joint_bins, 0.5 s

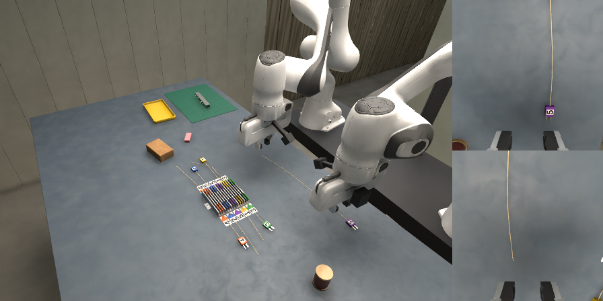R joints 13 9 16 128 -4 42 -71, 532 -98 78, 0 0 -100, 98 22 0, 26. L joints 8 -2 11 143 1 39 -71, 501 212 78, 0 0 -100, -100 -1 0, 32. Camera 997 544 642, -37 -71 -60, -89 46 0

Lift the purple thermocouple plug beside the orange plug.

139 133 134 141 120 110 145 83 128 120 127 158 130 103 121 102
